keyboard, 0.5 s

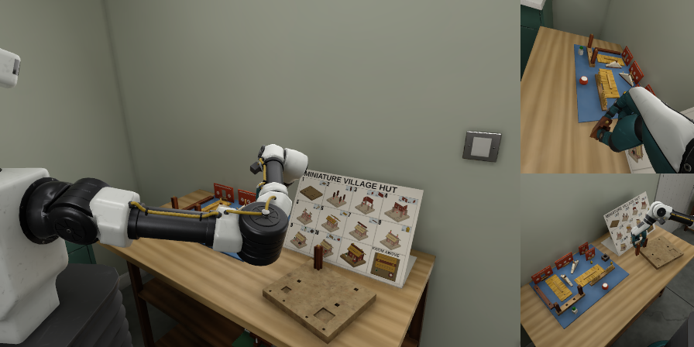R -19 466 936, -24 97 -9, -36 0 93, 6, tips 15 32 124, 15 62 125, 7 45 64, -10 42 57, -22 42 52. Base. Camera 665, -2 33 94, 100 5 0

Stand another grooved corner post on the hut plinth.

> d77 f38 s79 q14 x6
